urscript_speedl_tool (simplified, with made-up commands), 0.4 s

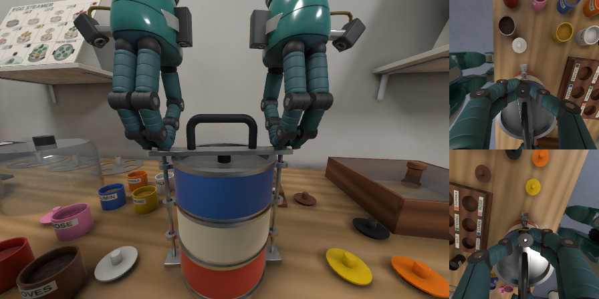R 75 30 197, 0 100 0, 13 0 -99, 14, tips 0 -16 145, 12 16 146, -12 15 146. L -80 30 191, -1 100 0, 11 1 99, 14, tips 0 16 145, 12 -15 146, -12 -15 146. Base. Head 9 14. Camera 229, 0 25 97, 100 0 0

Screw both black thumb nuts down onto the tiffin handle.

right: speedl(in_tool([0.004, 0.002, 0.001, -0.01, 0.01, 1.64]), a=5)
right: rq_move(255)
right: set_thumb([0.000, 0.000, 0.000])
right: set_index([0.000, 0.000, 0.000])
right: set_middle([0.000, 0.000, 0.000])
left: speedl(in_tool([-0.002, -0.002, 0.000, 0.00, -0.01, 1.67]), a=5)
left: rq_move(254)
left: set_thumb([0.000, -0.008, -0.008])
left: set_index([0.000, 0.010, -0.005])
left: set_middle([0.000, 0.006, -0.005])
set_base([0.000, 0.000, 0.000])
set_head([0.00, 0.00])
